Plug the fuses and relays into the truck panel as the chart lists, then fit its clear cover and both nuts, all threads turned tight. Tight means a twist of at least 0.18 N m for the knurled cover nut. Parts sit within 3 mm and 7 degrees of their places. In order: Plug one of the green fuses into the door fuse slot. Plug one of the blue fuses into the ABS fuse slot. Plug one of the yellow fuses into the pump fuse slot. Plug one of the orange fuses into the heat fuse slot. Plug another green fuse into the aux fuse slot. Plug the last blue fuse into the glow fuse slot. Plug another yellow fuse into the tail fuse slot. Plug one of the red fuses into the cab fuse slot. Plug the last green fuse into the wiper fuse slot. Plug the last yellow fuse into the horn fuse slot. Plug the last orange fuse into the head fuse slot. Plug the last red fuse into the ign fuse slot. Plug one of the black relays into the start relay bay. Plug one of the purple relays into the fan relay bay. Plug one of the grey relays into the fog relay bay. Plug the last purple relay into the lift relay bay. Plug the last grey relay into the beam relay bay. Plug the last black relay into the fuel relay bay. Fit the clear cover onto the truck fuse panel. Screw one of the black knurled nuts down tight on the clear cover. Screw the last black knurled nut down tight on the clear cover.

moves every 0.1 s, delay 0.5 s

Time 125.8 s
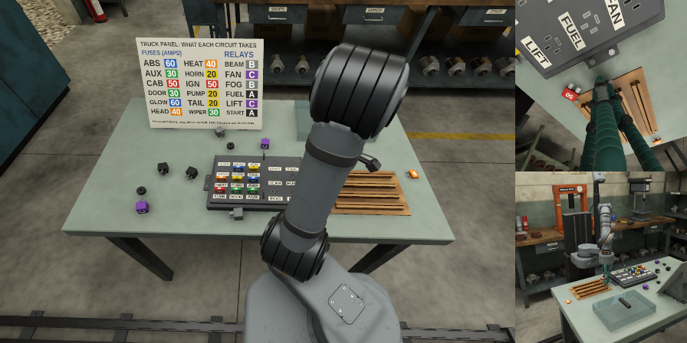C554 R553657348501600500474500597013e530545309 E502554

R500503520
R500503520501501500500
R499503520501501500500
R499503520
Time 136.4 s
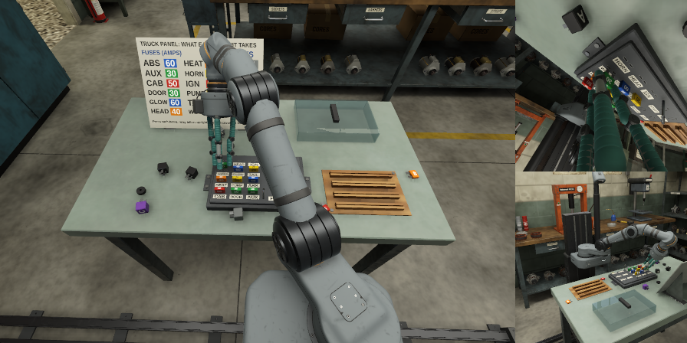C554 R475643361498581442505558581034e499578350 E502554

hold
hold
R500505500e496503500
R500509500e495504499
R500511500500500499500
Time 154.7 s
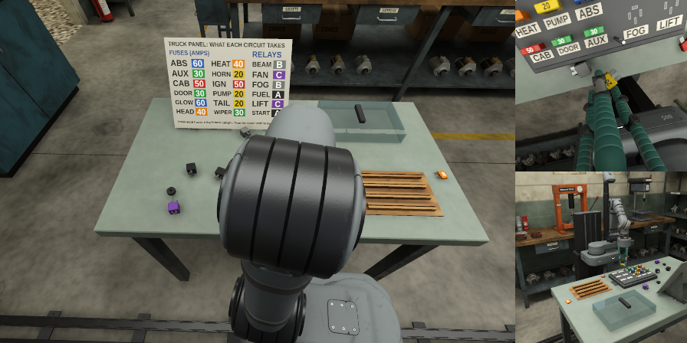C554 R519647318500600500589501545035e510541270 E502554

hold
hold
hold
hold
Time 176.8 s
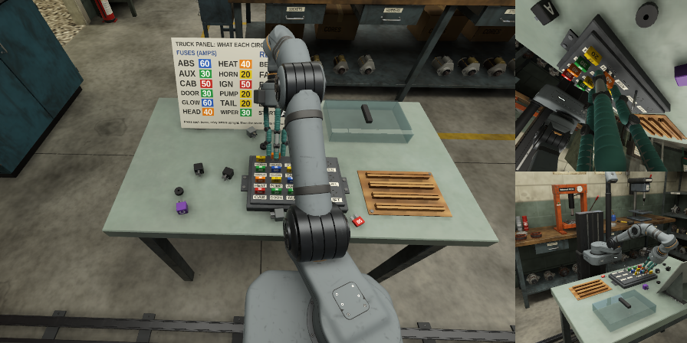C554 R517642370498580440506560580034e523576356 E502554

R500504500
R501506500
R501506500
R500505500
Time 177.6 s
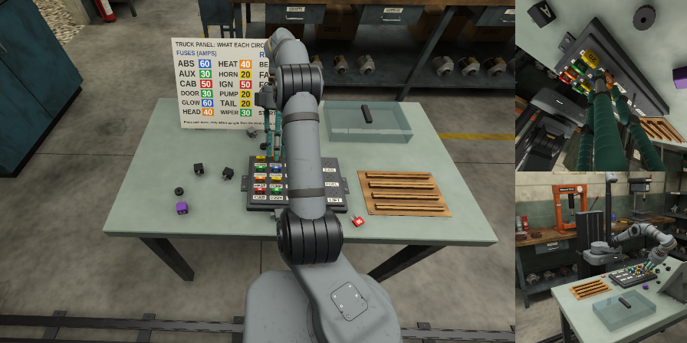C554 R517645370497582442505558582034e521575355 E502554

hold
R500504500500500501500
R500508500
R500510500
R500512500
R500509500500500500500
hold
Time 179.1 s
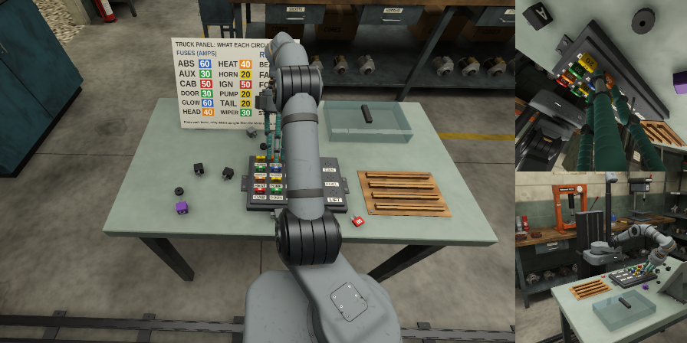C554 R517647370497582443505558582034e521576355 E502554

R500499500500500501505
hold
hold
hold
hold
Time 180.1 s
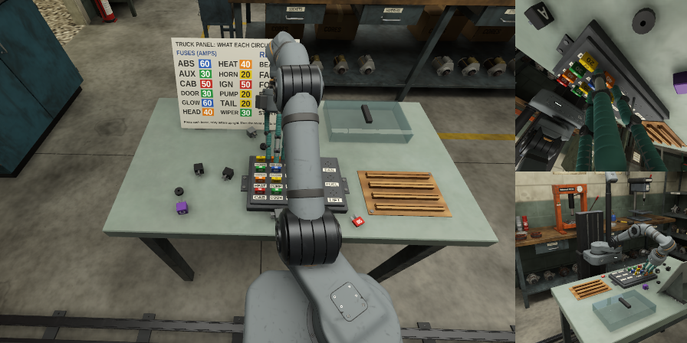C554 R517647370496582443504557582039e522576355 E502554

hold
hold
hold
hold
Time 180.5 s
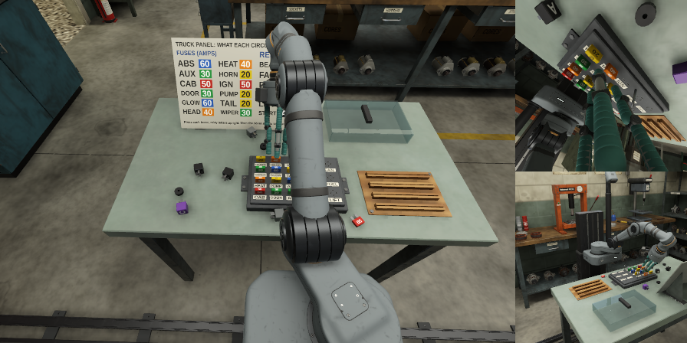C554 R517640370496582443504557582039e523573354 E502554

hold
R501500500
R501500499
hold
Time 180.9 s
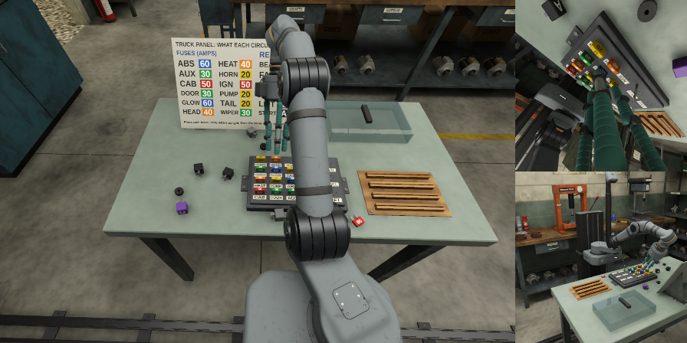C554 R517637370496582443504557582039e524572354 E502554

R500500500
hold
hold
B500502500
B500508500
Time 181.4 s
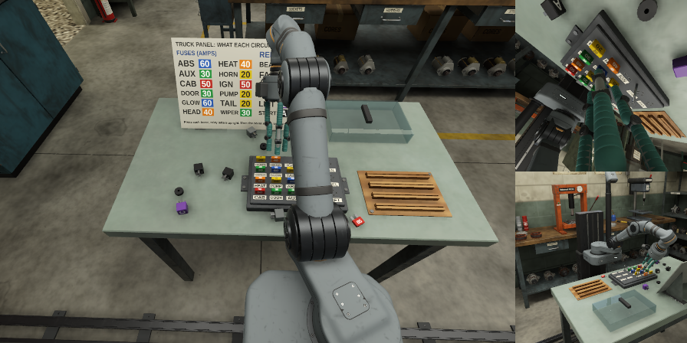C554 R517637370496582443504558582039e524572354 E502554

B500517500
B500527500
B500537500
B500545500
B500551500
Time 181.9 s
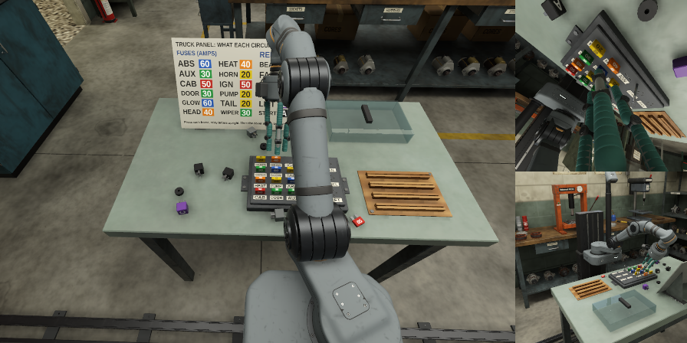C554 R517637370496582443504558582039e524572354 E502554

B500557500
B500562500
B500566500
B499568500
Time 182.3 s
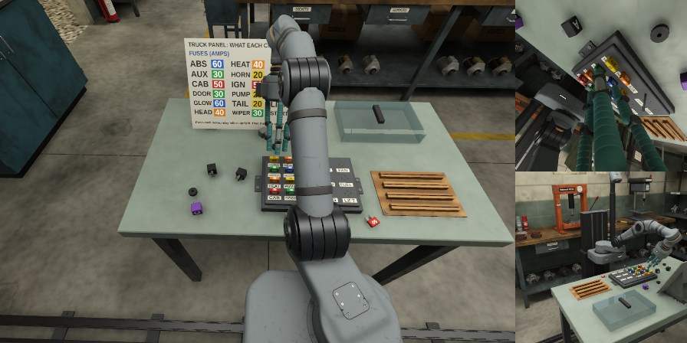C554 R517637370496582443504558582039e526572354 E502554

B499569500
B500569500
B500568500
B500566500
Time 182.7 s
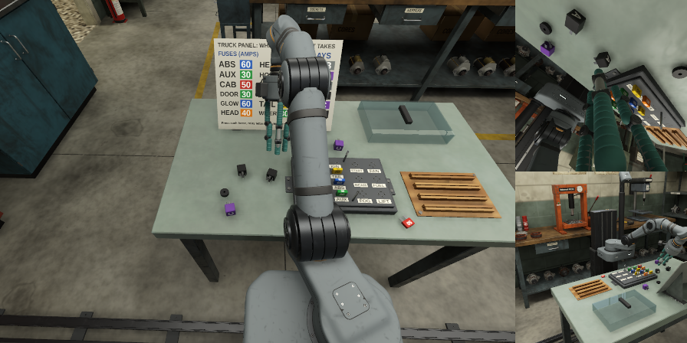C554 R517637370496582443504557582039e528572354 E502554

B500562500
B500556500
B500550500
B500543500
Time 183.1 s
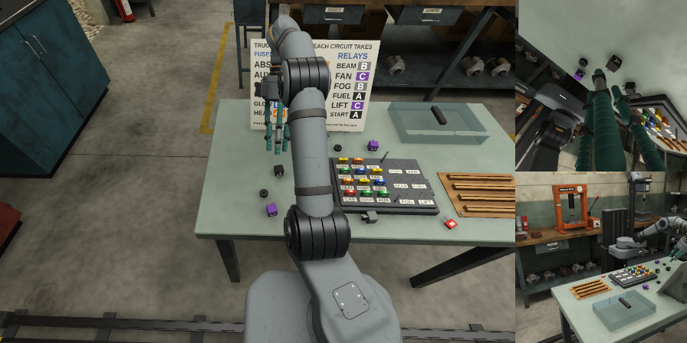C554 R517637370496582443504557582039e528572354 E502554

B500535500
B500526500
B500517500
hold
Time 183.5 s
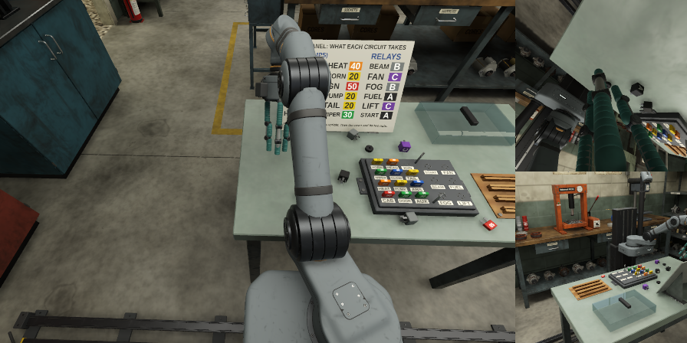C554 R517637370496582443504557582039e527572354 E502554

hold
hold
hold
hold
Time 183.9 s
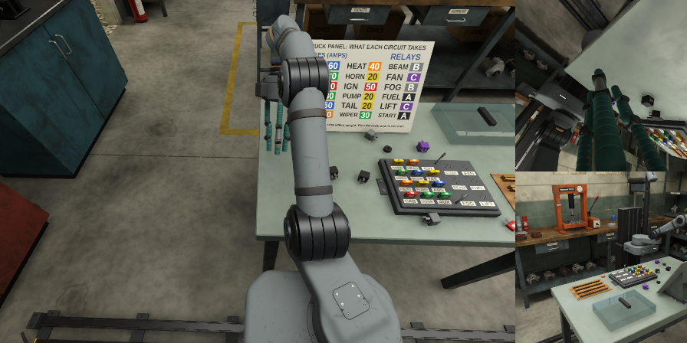C554 R517637370497582443504557582039e525572354 E502554

hold
hold
R505496498500503498507
R512493496501506496500
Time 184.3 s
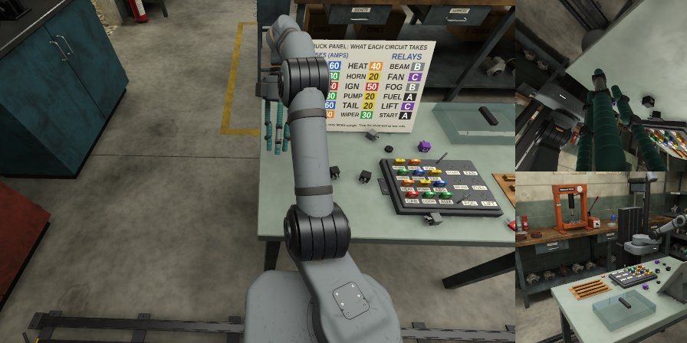C554 R517637370496582443504557582039e524572354 E502554

R525491492502512492500
R536491489503518488500
R544492486504523485500
R548493485504525483500
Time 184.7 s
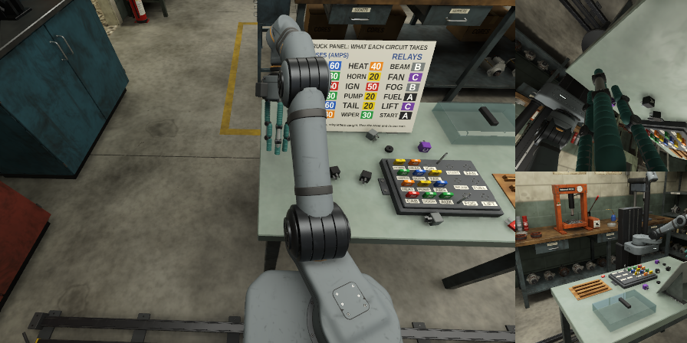C554 R517637370496582443505558582039e524572354 E502554

R549494484503526483500e515488479
R550495484503527484500e516492480
R550497484504527484500
R550497484504527485500
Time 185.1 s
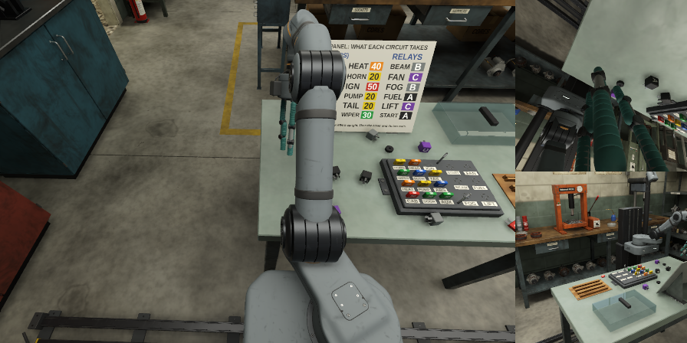C554 R529633366496584447530552580046e528566348 E502554

R550497484504527486500
R551498485504528486500
R550499485503528486500
R550499484503528487500
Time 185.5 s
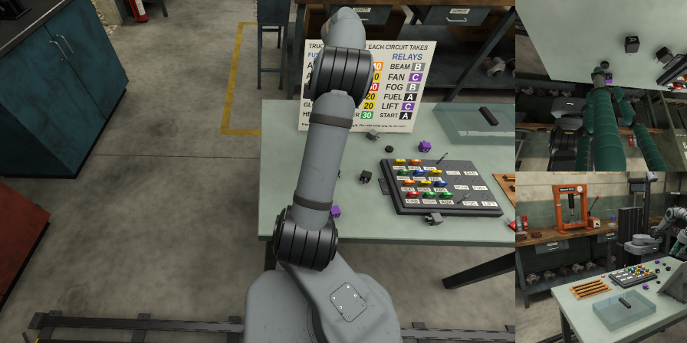C554 R550631359496588453570536562046e535560339 E502554

R550500484504528488500
R550500484505528488500e522505490
R549500484505529489500
R548501484504529489500
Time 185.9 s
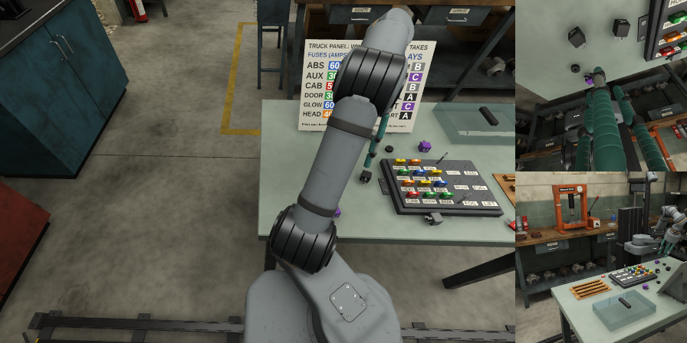C554 R572630352496592460595516528046e544557331 E502554

R550502484504529490500
R550502485505529491500
R550502484505529491500
R550503484505529491500
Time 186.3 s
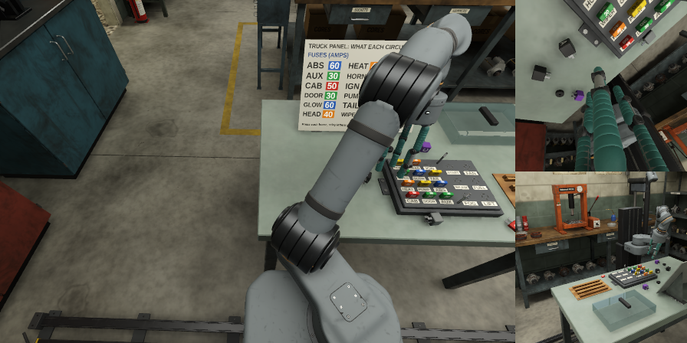C554 R593630345497594467599498486046e554557327 E502554

R550504485505529492500e535514493
R550505485505529493500e537518493
R549506484505530494500
R549506484505530494500
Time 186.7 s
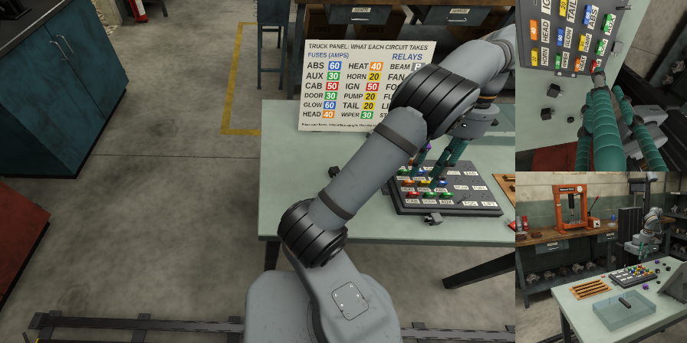C554 R615631338497597475582488444046e567560323 E502554

R549507485505530494500
R549509485505530495500
R549510485505530496500
R550512485505530496500
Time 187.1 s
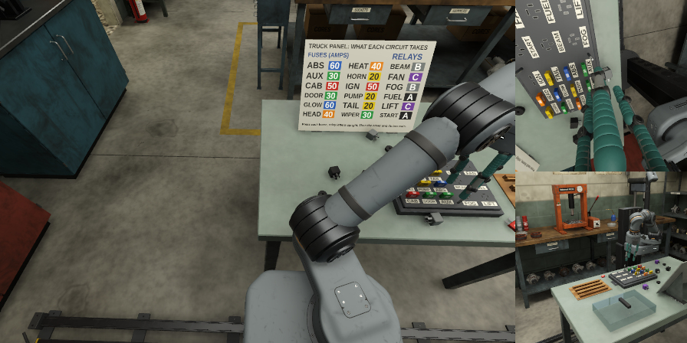C554 R636632331498598482548485414046e582566320 E502554

R549516486506529496500
R546519487506528497500e542528483
R540523488505524498500e537530485
R532526491504519498500
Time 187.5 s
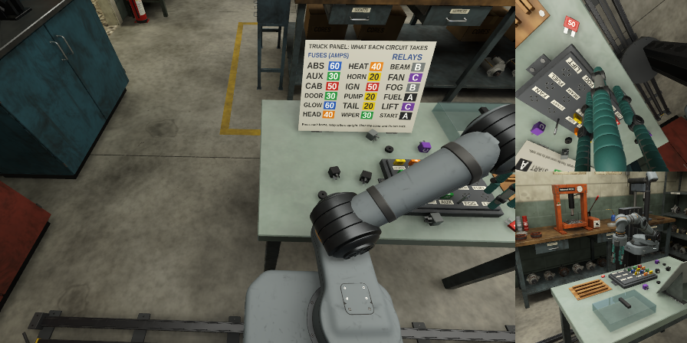C554 R657636324498599489503489401046e601573316 E502554

R520523496503512498500
R509517500501505498500
R503509501
hold
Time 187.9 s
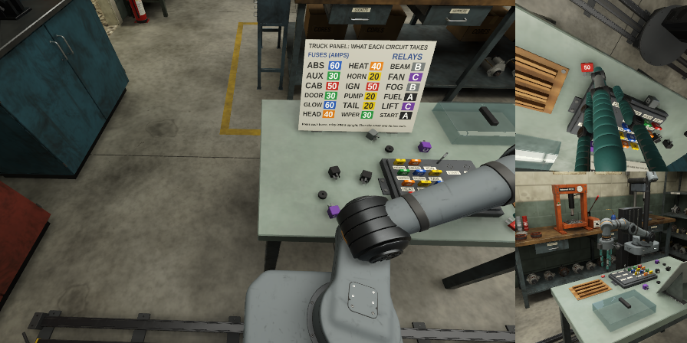C554 R678642317498600497460496408046e621582310 E502554

hold
R500499501501500500500
hold
hold
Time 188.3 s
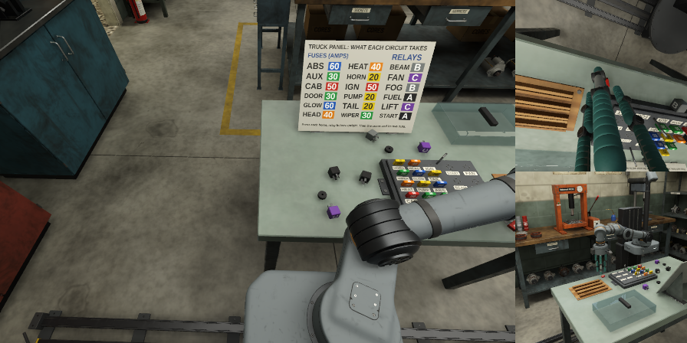C554 R685652315499600499446499416046e629592306 E502554

R499505499
R499509498500499500500
R500514498
R500516499
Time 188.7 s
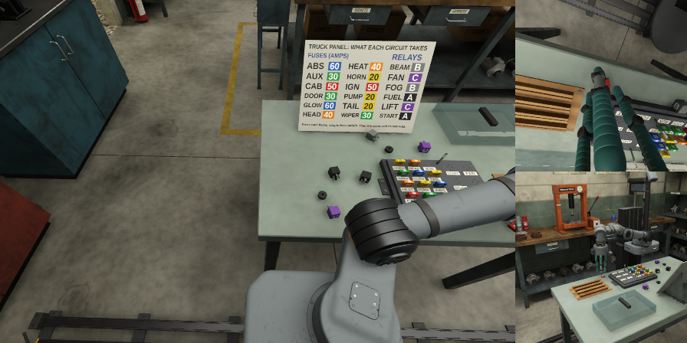C554 R685652315500600500446500416046e629593306 E502554

R500513500
R500507500
R500503499
R500501500
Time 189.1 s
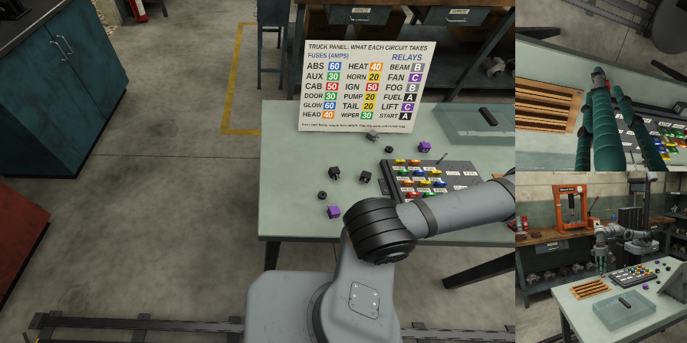C554 R685655314500600500447500415046e628594306 E502554

hold
R500500501500500500486
R500500500
hold
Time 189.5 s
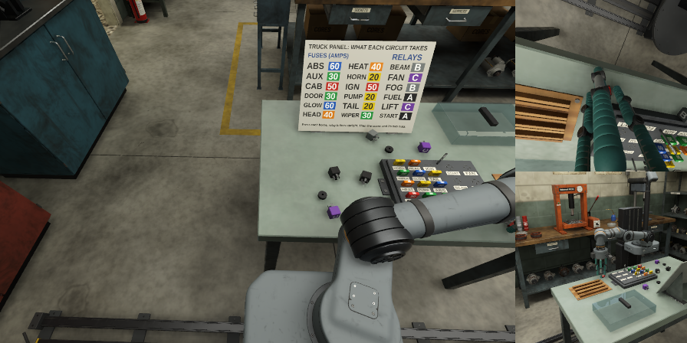C554 R685659314500600500447500415046e628597306 E502554

hold
hold
hold
hold
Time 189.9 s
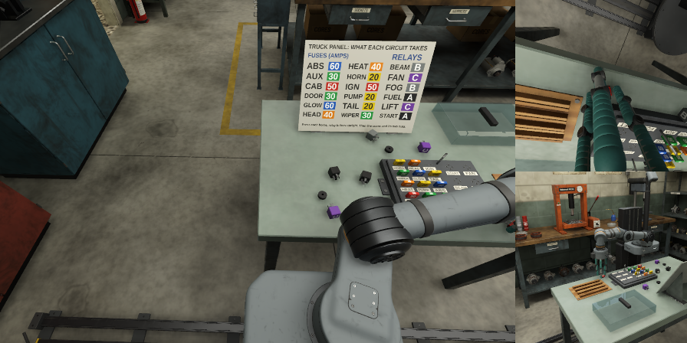C554 R685659314500600500447500415044e628597306 E502554

hold
R500492501500499500500
R499483503501497500500
R496476510505488499500
R492475518508478499500
R488477526510471498500e489485500
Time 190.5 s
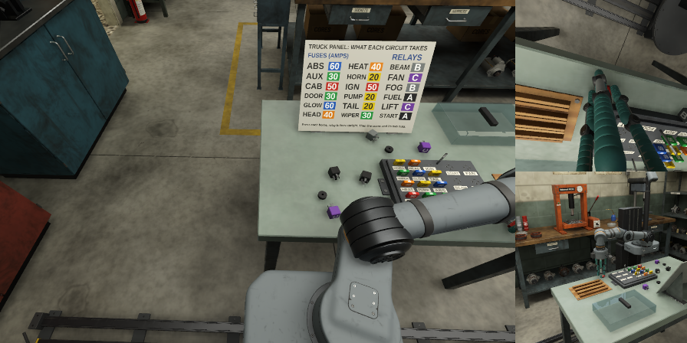C554 R685659314500600500447500415035e628597306 E502554

R487481531512467496500e489491501
R487484532513465494500
R488486531513465492500
R487490531513465491500
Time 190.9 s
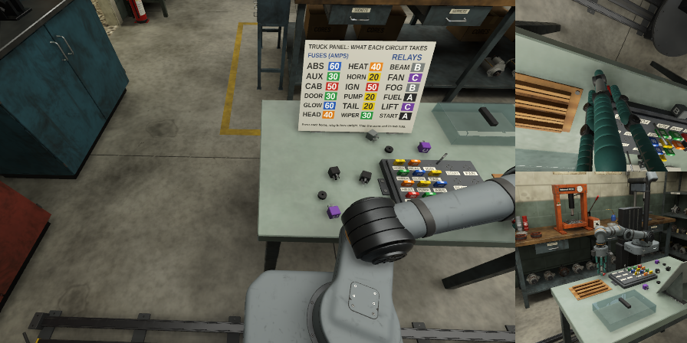C554 R684653316500600503454503411035e627593306 E502554

R487491532513465489500
R487492532513466487500
R487493532513467485500
R487494532512468483500e484507502
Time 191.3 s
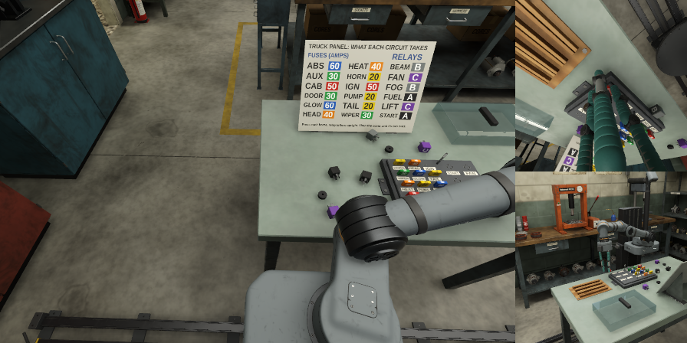C554 R679644328501598521501521402035e622587306 E502554

R486495532512469482500e486512503
R486496533513469481500
R487497532513470479500
R487501531512471478500
